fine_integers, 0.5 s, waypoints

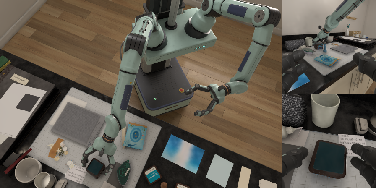R 720 -737 968, 44 -56 -71, -69 -71 14, 88, tips 0 -54 177, 15 55 178, -15 58 178. L 598 -160 1076, 4 -100 -3, -99 -4 11, 96, tips 0 60 176, 15 -59 178, -15 -58 178. Camera 961 -616 2149, -42 18 -89, 34 94 3
71966,-73675,96804,24199,-8961,9140,8794,0,-5417,17677,1517,5470,17836,-1517,5785,17846,59809,-16027,107564,13137,-11281,11352,9608,0,6018,17645,1517,-5890,17795,-1517,-5789,17826

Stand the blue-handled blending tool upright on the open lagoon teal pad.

64754,-65363,105586,25803,-4353,9639,8499,0,-5414,17676,1517,5261,17788,-1517,5319,17845,59789,-15988,107582,13135,-11281,11357,9609,0,6033,17641,1517,-5851,17796,-1517,-5805,17826
